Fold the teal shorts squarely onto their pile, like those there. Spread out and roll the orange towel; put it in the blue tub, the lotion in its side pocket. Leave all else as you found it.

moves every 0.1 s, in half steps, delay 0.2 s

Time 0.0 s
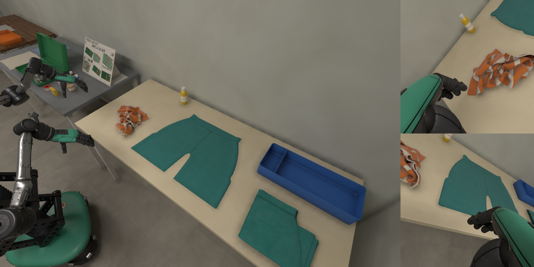C547 R360677392500600499585500553096t515488623i521606624m504606625r487607622l472604602e350664302 L319668486499600501415500448096t515512623i521394624m504394625r487393622l472396602e232672483

hold
R500504500 L500504500
R500516500e503508497 L500516500e506522500
R500532500e509520497 L503532501e511542502
R503548501499500503500e513536500 L503548501499500503500e517560505
R505554502e513544500 L503556503e512562504
R503556501e512546498 L503556501e508562504
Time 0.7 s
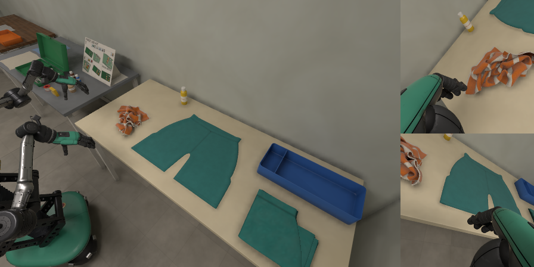C547 R360683392500600499585501552096t515488623i521606624m504606625r487607622l472604602e351668301 L320674486499600500415499448096t515512623i521394624m504394625r487393622l472396602e234679483

R498550501e513544500 L500550500e506556506
R497542499e514544503 L497542499e509554507
R499540498e515546505 L499540498e512552509
R502542499e515548505 L500542500e514554510
R500544500e515550507 L500544500e514556510
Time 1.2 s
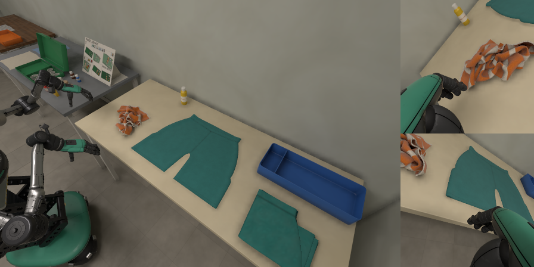C547 R360696392499600499585501552096t515488623i521606624m504606625r487607622l472604602e354680301 L320688486499600500415499448096t515512623i521394624m504394625r487393622l472396602e236694485

R498542501e518550508 L500542500e516556509
R500542500e518548508 L500540500e516556509
R500540500e518548508 L499540498e517554511
R499538498e518548508 L497538499e517554511
R497530499e519546512 L497528499e521550511
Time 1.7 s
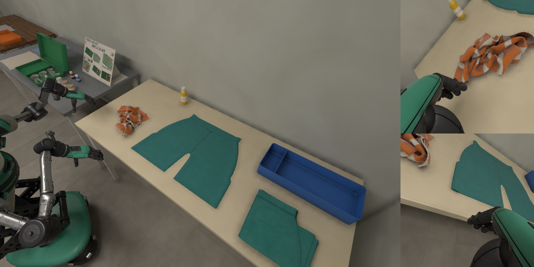C547 R361708392499600499585501553096t515488623i521606624m504606625r487607622l472604602e359693303 L320699486499600500415499448096t515512623i521394624m504394625r487393622l472396602e240709487

R497516499499500498500e517536513 L497516499e523540511
R497502497e512516509 L497502499501500497500e515520507
Re504500501 L497494499
hold
R498502501500500500500 L497502499
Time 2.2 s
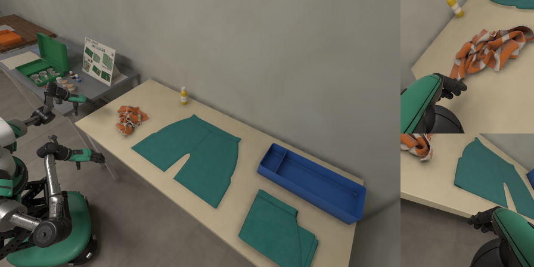C547 R360711392500600499585500552096t515488623i521606624m504606625r487607622l472604602e362699305 L320703486500600501415501448096t515512623i521394624m504394625r487393622l472396602e244717489

hold
hold
R498502501501500502500
R492504503502498506500
R484506508505498509500
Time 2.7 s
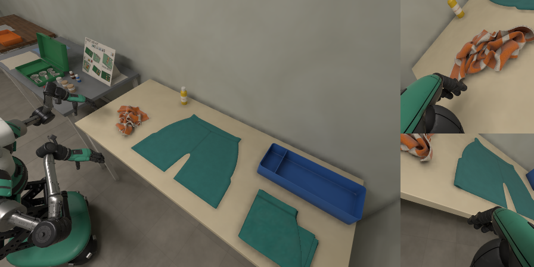C547 R360712392500600499585500552096t515488623i521606624m504606625r487607622l472604602e362699305 L319703486500600501415500448096t515512623i521394624m504394625r487393622l472396602e244717489

R475508513507496514500e499500496
R464510519509494520500e499496496
R454510521512494528500e499498496
R444510522512496534500e499502498
R435508526515496541500e499500496
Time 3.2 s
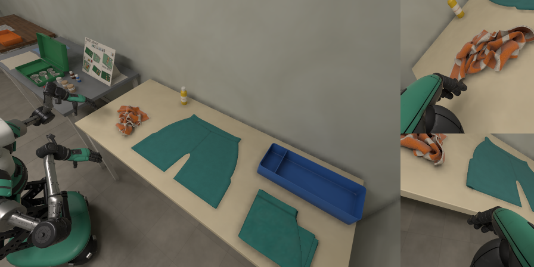C547 R352714396485599506582509556096t515488623i521606624m504606625r487607622l472604602e362699305 L319703486500600501415500448096t515512623i521394624m504394625r487393622l472396602e244717489

R425502527515496548500e499500496
R415496524516498556500e498502494
R409486525514500563500e498502494
R404476522513504570500e498502494
R399460522511508577500e498500494
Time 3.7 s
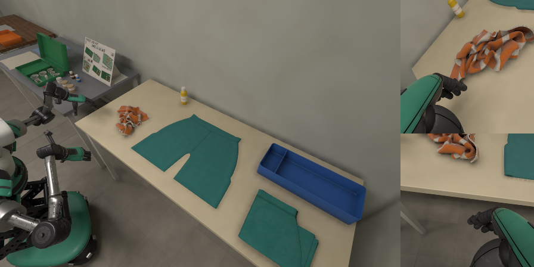C547 R330713403444581517571536560096t515488623i521606624m504606625r487607622l472604602e362700304 L319703486500600501415500448096t515512623i521394624m504394625r487393622l472396602e244717489

R402446518508510586500e497502492
R411430518504514592500e497502492
R423416515498518599500e497504492
R438402516492520605500e497502492
R460394519485522612500e497502492
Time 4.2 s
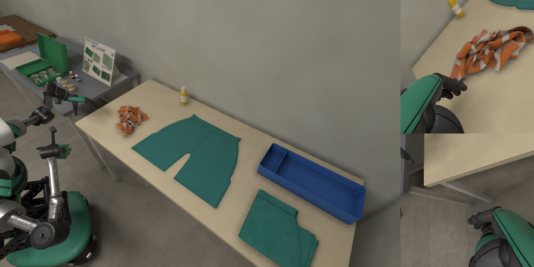C547 R305696408406520529534575557096t515488623i521606624m504606625r487607622l472604602e361699303 L319703486500600501415500448096t515512623i521394624m504394625r487393622l472396602e243717489

R485390524478524614500e498500494
R513394529473524618500e498504494
R538402533465526621500e497504492
R563420539460526625500e495506493
R582440543456524625500e496504495
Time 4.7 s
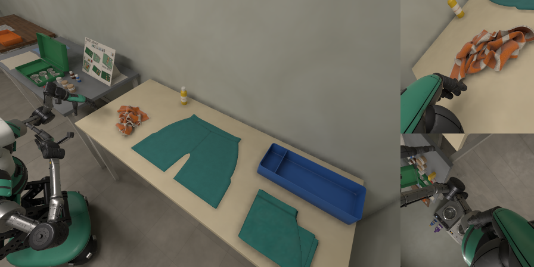C547 R304666416438443553458582539096t515488623i521606624m504606625r487607622l472604602e361699302 L319703486500600501415500448096t515512623i521394624m504394625r487393622l472396602e244717489

R596464546454524625500e497504497
R604488547452524624500e499504498
R608510546452526620500
R602528540453526611500
R591542533453524604500e503498509
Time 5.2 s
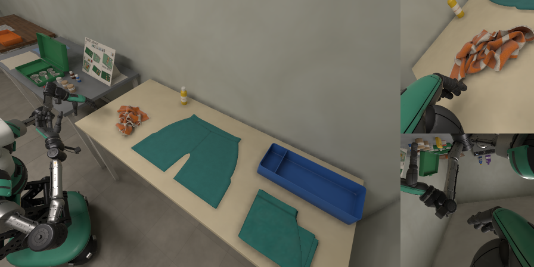C547 R331658429521450584407516533096t515488623i521606624m504606625r487607622l472604602e361699301 L319703486500600501415500448096t515512623i521394624m504394625r487393622l472396602e243717489

R575550526452524596500e505494515
R556558518451524588500e507492519
R536558510452522577500e508490523
R517556500451516569500e509488524
R497552492448512562500e510484526
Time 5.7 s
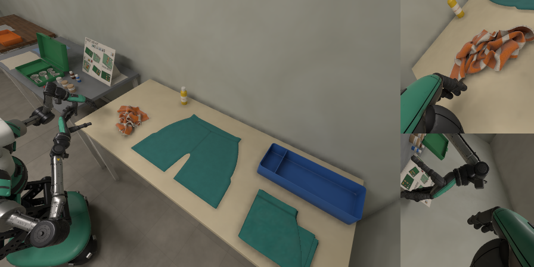C547 R350674435554521582427463558096t515488623i521606624m504606625r487607622l472604602e362698305 L319703486500600501415500448096t515512623i521394624m504394625r487393622l472396602e243717489

R481550483448508555500e508482527
R465542474449502548500e507480525
R455538465449498542500e507484525
R451530458450496537500
R448522455452494532500
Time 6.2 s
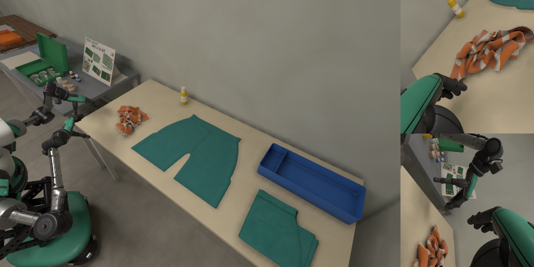C547 R344689429534576556449465579096t515488623i521606624m504606625r487607622l472604602e364694311 L319703486500600501415500448096t515512623i521394624m504394625r487393622l472396602e244717489

R446516451455490527500
R447510449458488524500
R454506449463488520500
R459502451466488517500
R465498455471488513500
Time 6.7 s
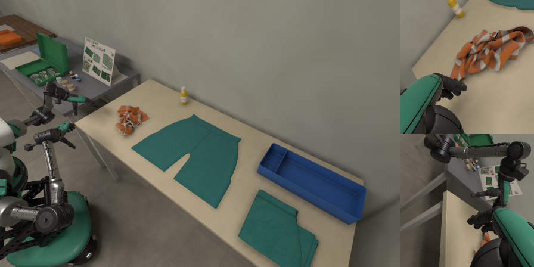C547 R330694415511597523448485584096t515488623i521606624m504606625r487607622l472604602e365689316 L319703486500600501415500448096t515512623i521394624m504394625r487393622l472396602e244717489

R471496462474490510500
R478496468479492508500
R482496475485492505500
R489496481489494504500
R494498489
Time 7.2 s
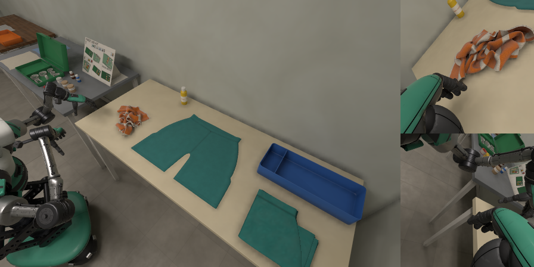C547 R323693405501600503442498581096t515488623i521606624m504606625r487607622l472604602e365687319 L319703486500600501415500448096t515512623i521394624m504394625r487393622l472396602e244717489

hold
hold
L502498499m500501500r500501500
L516498498500506500500t500497501i500502501r500503500l500502501e503488503
L532500499500512500500t500487503i500507502m500504500r500505500l500503502e505478507
L544500499500516500500t500496501i500504501m500504500e509474507
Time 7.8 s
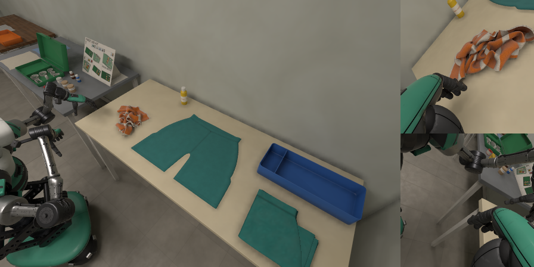C547 R322693404500600500441500581096t515488623i521606624m504606625r487607622l472604602e365687319 L320703486500600501415500448096t515512623i521394624m504394625r487394622l472396602e244716489

L551500499500516500500t500488503i500506502m500506501r500504500l500503502e518476504
L559498498499518498500t500502499i500501500m500502500r500502500l500501500e532482499
L565498498499522498500t500498500i500501500r500505500l500504502
L571500497499524498500t500484501i500508501m500504500
L576500498499524498500t500500499i500502499m500504500r500504500l501500500
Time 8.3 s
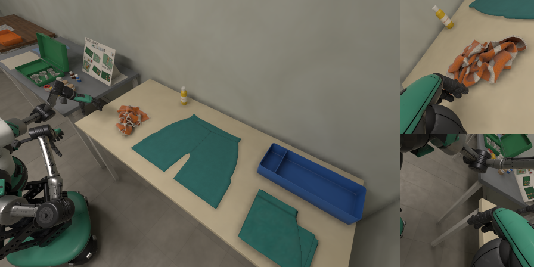C547 R322693404500600500441500581096t515488623i521606624m504606625r487607622l472604602e365687319 L333703486499600501408500461087t515503625i521402626m504400626r488400622l472400605e251711490

L578500499499524498500i500501499m500505500r500503500l501502501
R499498498 L578498499501526497500t500508498i500499499m500504500r500505500l500502501
L578498497501526497500t500499499i500503500m500505500l500502501
L576500498502526499500i500504500m500505500r500505500l500504502
L571500497502524499500t500496500i500504500m500505500l500504502
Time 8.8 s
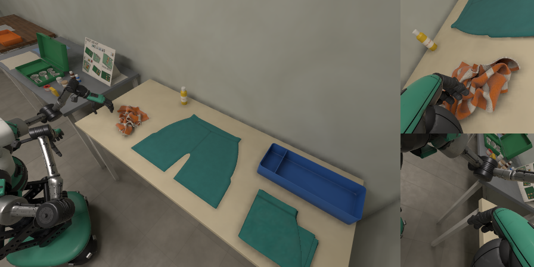C547 R322693404500600500441500581096t515488623i521606624m504606625r487607622l472604602e365687319 L352703486499600500401499483081t515501625i521405626m504406626r488407621l472404606e266708485

L568498499499522498500t500496500i500504500m500505500r500505500l500504502
L563500498499520498500t500495500i500504500m500504500l500504501
L557500498501518497500i500504500m500505500r500505500l500505501
L548500497501516497500t500496500i500504500l500505501
L540498498501514497500t500496500i500504500
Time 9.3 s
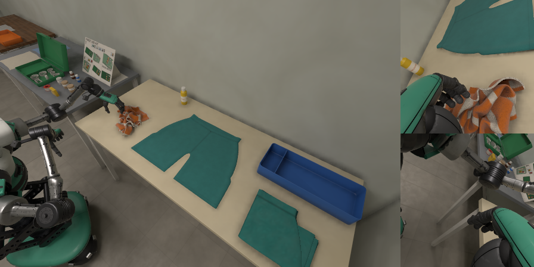C547 R322693403500600500441500581096t515488623i521606624m504606625r487607622l472604602e365687319 L370703485499600500400499504067t515494624i521412626m504414626r488414621l473410609e280701478

L523498500t500489500i500505500m500503500l500502500
Lt501476497i500511499m500507499
L500500500500500500500t500497500i500502500m500501500
Lt500508500i500497500m500498500
Lm500496500
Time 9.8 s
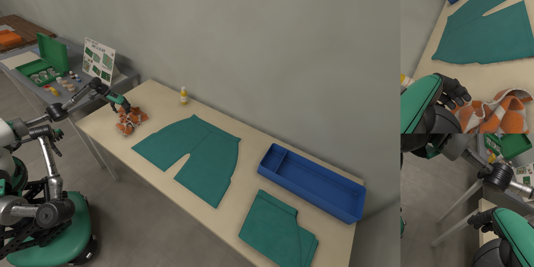C547 R322693403500600500441500581096t515488623i521606624m504606625r487607622l472604602e365687319 L377703485500600500401500511040t516476623i521423625m504421625r488417621l473415609e284698475

hold
hold
B503496500
B509489500
B516480500
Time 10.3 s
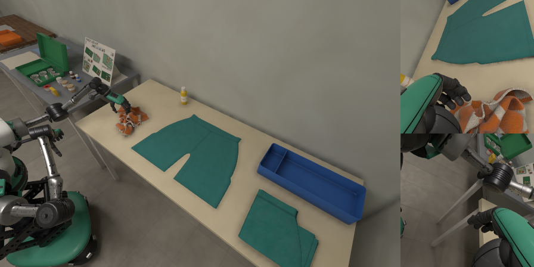C547 R322693403500600500441500581096t515488623i521606624m504606625r487607622l472604602e366687319 L377703485500600500401500512057t515489624i521418625m504417625r488417621l472415609e284697475

B522473500
B527468500
B531464500
B532461501
B533461501
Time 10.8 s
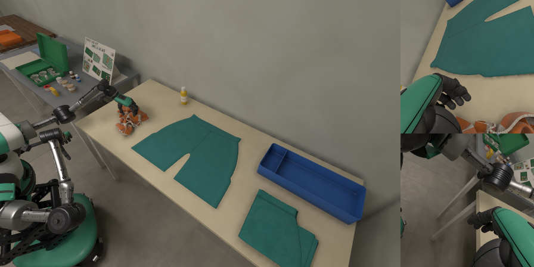C547 R340693397500600500441500581096t515488623i521606624m504606625r487607622l472604602e383687313 L395703479500600500401500512057t515489624i521418625m504417625r488417621l472415609e302698469

B531462500
B529465500
B525470500
B520477500
B513485500
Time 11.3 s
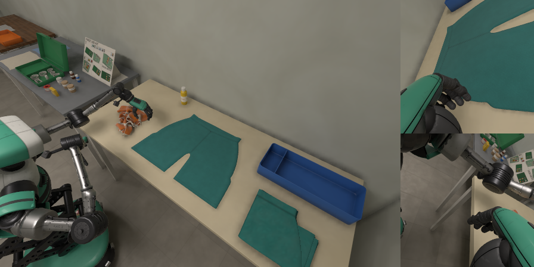C547 R363693389500600500441500581096t515488623i521606624m504606625r487607622l472604602e406687305 L418703471499600500401499511057t515489624i521418625m504417625r488417621l472415609e324697462

L494496502 B506493500
B503498500
B506498500
B511497500
B516496500
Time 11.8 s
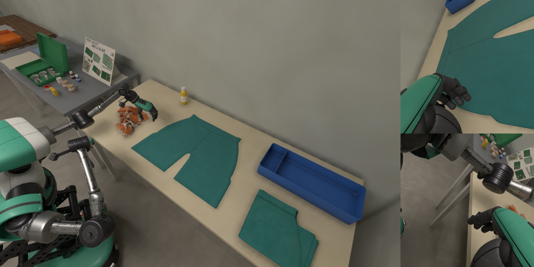C547 R368692388501600500441500580096t515488623i521606624m504606625r487607622l472604602e412687304 L423702470500600500401500511057t515489624i521418625m504417625r488417621l472415609e330697460

B521495500
B525494500
B529494501
B531493501
B534492500
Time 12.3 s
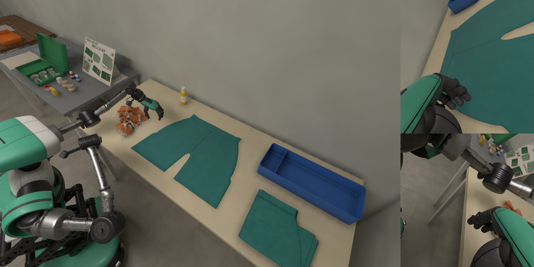C547 R379693392500600500441500580096t515488623i521606624m504606625r487607622l472604602e423687308 L434702474500600500401500511057t515489624i521418625m504417625r488417621l472415609e341697464

B535491500
B536491500
B535491501
B535492501
B533492501
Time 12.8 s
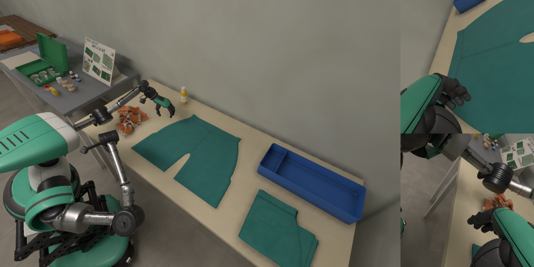C547 R397693398500600500441500580096t515488623i521606624m504606625r487607622l472604602e441687313 L452703480499600500401500511057t515489624i521418625m504417625r488417621l472415609e359697469

B531493500
B528493500
B524494500
B519495500
B515497500
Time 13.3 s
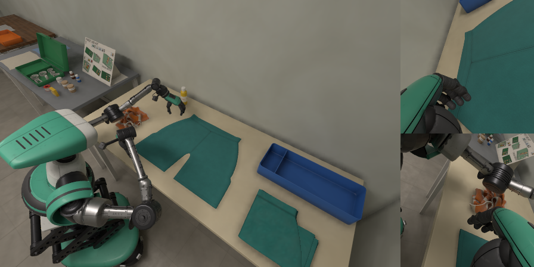C547 R412693403500600500440500580096t515488623i521606624m504606625r487607622l472604602e456687318 L467703485499600500401499511057t515489624i521418625m504417625r488417621l472415609e373697474

B510498500
B505499500
hold
hold
hold
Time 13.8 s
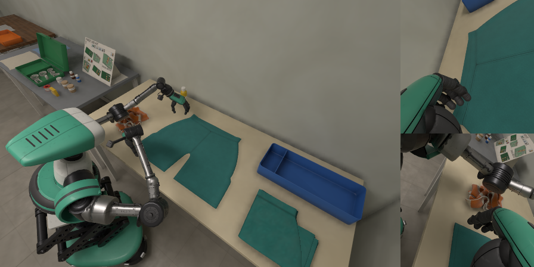C547 R416693404500600500440500580096t515488623i521606624m504606625r487607622l472604602e460687320 L471703486499600500401499511057t515489624i521418625m504417625r488417621l472415609e378697476

hold
hold
B503500500
B508500500
B515500500
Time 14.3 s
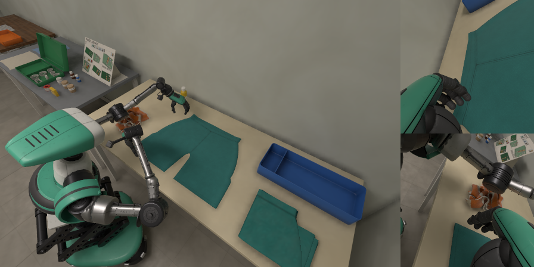C547 R416693404500600500440500580096t515488623i521606624m504606625r487607622l472604602e460687320 L471703486500600500401500511057t515489624i521418625m504417625r488417621l472415609e378697476

B522500500
B528500500
B530500499
B531500499
B531500500
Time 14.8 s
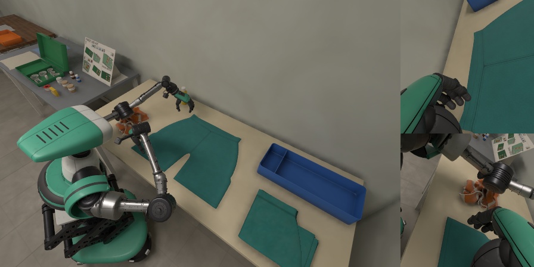C547 R427693411500600500440500580096t515488623i521606624m504606625r487607622l472604602e470687326 L481703493500600500401500511057t515489624i521418625m504417625r488417621l472415609e388697482

B530500500
B526500500
B520500499
B513500500
hold
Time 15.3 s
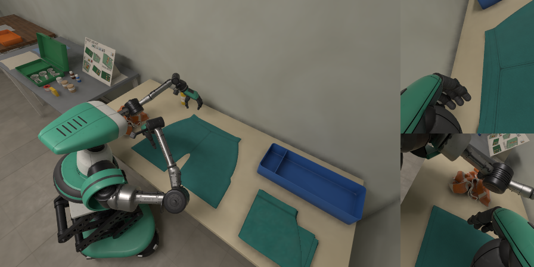C547 R439693418500600500441500580096t515488623i521606624m504606625r487607622l472604602e482687333 L494703500499600500401499511057t515489624i521418625m504417625r488417621l472415609e400697489

hold
hold
hold
hold
hold
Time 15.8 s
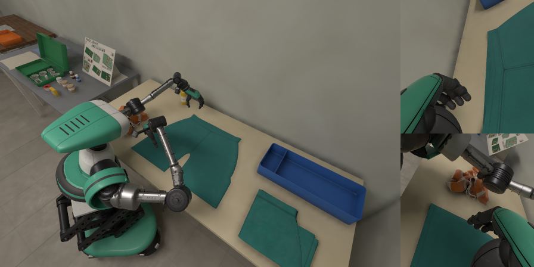C547 R439693418500600500441500580096t515488623i521606624m504606625r487607622l472604602e483687334 L494703500500600500401500511057t515489624i521418625m504417625r488417621l472415609e401697490

hold
hold
R489510506500498500500t500501500r500496500l500498501 L498506501500502500500m500501500r500501500
R477520513500496500500t500510503i500495502m500497501r500494500l500496502 L497514503499504498500t500499500m499500500l500501500
R466530519500494500500t500501501i500498501m500498500r500499500l500499500 L496522506499508498500i500501500m500502500r500501500
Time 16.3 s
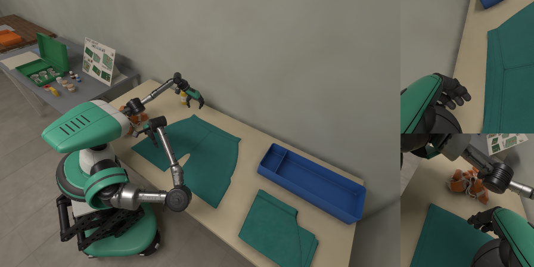C547 R439693419500600500440500580096t515488623i521606624m504606625r488606622l472604603e483687334 L494703500500600500401500512057t515489624i521418625m504417625r488417621l472415609e401698490

R461534523500494500500t500504501i500494501m500493500r500496500l500497502 L496524506499508498500t500498500i500502500r500502500l500502500
R458540526500492500500t500503499i500496500m500491499r500495500l500495503 L496528506499510498500t500494500i500503500l500501500
R454542525500492500500t500507500i500495500m500494500r500493500 L496528506497510497500t500498500i500502500m500502500r500502500l500501500
R449546529500492500500t500504500i500496499m500495500r500495500 L494532506497510497500t500494500i500503500m500502500
R447548530500492500500t500505500i500498498m500495500r500495500l501496502 L494532506499510496500t500501500i500501500r500501500l500501500
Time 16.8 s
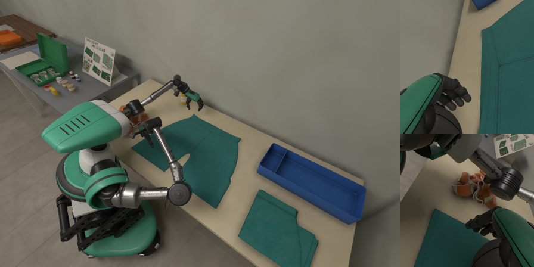C547 R429703425500600500435500576083t515497624i521594627m504597625r488597622l472597606e484690342 L493710502501600499402502519050t515485624i521420625m504419625r488419622l473417609e399702491

R447548530500490500500t500505500i500498498m500495500r500495500l501496502 L494532506499512496500l500501500
R447548530503490501500t500507500i500495499m500495500r500495500l500494502e494512543 L494532506499512498500t500502500m500501500r500501500l500502500
R449546529503492501500i500497500m500495500r500495500 L494532506499510498500
R453544528500492500500t500506500i500495500m500493500r500493500l500495501 L494530506499510498500t500499500i500501500m500502500r500502500
R456540527500492500500r500495500l500498500 L494528506499510496500t500495500i500503500m500501500l500501500
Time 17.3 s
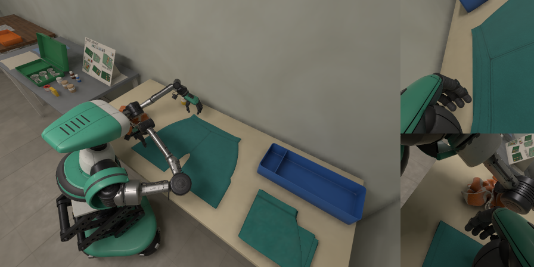C547 R415715433500600500429500571068t515505625i521588626m504589625r488589622l473587610e483693354 L492718503504600498404504529049t515485624i521421625m504421625r488420622l473419609e396707492

R460538523500492500500t500506500i500494500m500493500r500495500l499498499 L496524506497508497500t500498500i500502500m500502500r500502500l500502500
R464532519t500504500i500491500r500495500l499496498 L497522503497508499500t500493500i500504500m500502500l500501500
R474524516503496501500t500504500i500496500m500495500r500495500 L497518503500506500500t500501500i501500500m500501500
R484514510t500504500i500495500m500496500r500495500l500499499 L498510501i500499500
Rt500504500
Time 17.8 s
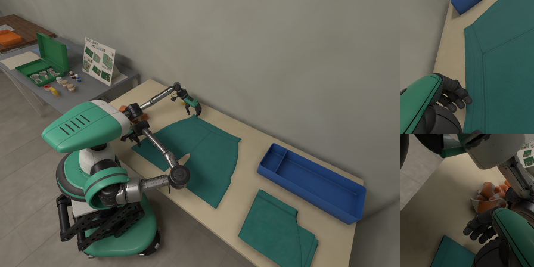C547 R406724438500600500425500567052t515512625i521579626m504580625r488581622l473579609e480697364 L491725505505600496407506536041t515480624i521425625m504424625r488423622l472421609e395710492

hold
Rt501515497i500491498m500495499l500499500
Rt500503500i500498500m500499500l500499500
Rt500498500i500502500
R499506498 L500506500
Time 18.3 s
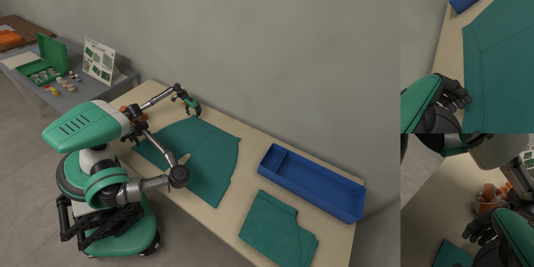C547 R405725439500600500425500566035t516524623i521572625m504575625r488577622l473579609e480697364 L491725505505600496407506536045t515483624i521423625m504424625r488423622l472421609e395710492

R498518501m500501500 L501518502
R498526501 L501526504
R498526501 L501526504
R500518500 L501520502
R500510500 L500512500
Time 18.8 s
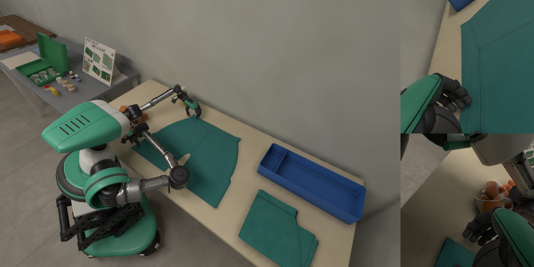C547 R405730439500600500425500566044t515517624i521576625m504577625r488577622l473579609e480700364 L491730506505600496407506536045t515483624i521423625m504424625r488423622l472421609e395712492

R500506500 L499506498
R499506498 L499506498
R500504500 L500506500
R500504500
R500506500
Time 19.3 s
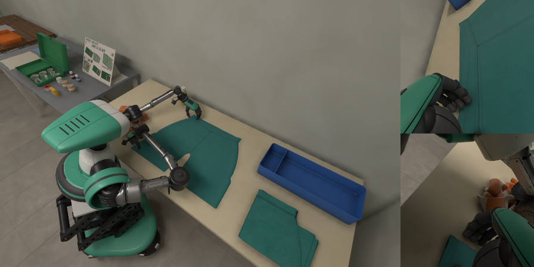C547 R405732439500600500425500566044t515517624i521576625m504577625r488577622l473579609e480701363 L491731506505600496407506536044t515483624i521423625m504424625r488423622l472421609e394713492

R500506500
R500506500
Rt500499501 L500508500
R500504500 Lt500501501m500499500
L500506500
R503504501500500500500
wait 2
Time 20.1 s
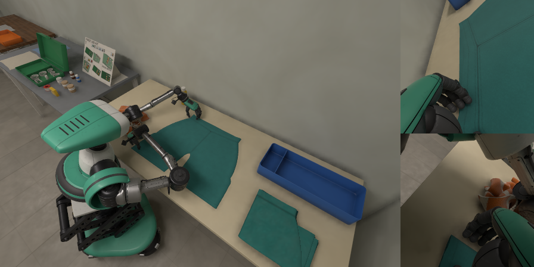C547 R405732439500600500425500566044t515517625i521576625m504577625r488577622l473579609e479701364 L491731505505600496407506536045t515483625i521423625m504423625r488423622l472421609e395713492

hold
Rt500503500i500499500r500495500l500495500 Lt501495499i500502500m500501500r500505500l500505500
R502504499t500511498i500495499m500497499r500494500l500494500 L502508499t501485497i500507499m500503499r500506500l500506500
R503504497t500504500i500496500m500496500r500497500l500497500 L504506499t503471492i500515497m500507498
R503504497t501514497i500494499m500496499r500497500l500497500 Lt504460484i499522494m500512497r500503500l500503500
R504504499t500500501i500500501m500499501l500499500 L502504499t504466484i499521493m500513497r500504500l500504500
R502504499t500500501i501500500r500497500l500498500 L502504499t502484494i500512497m500510499r500506500l500506500
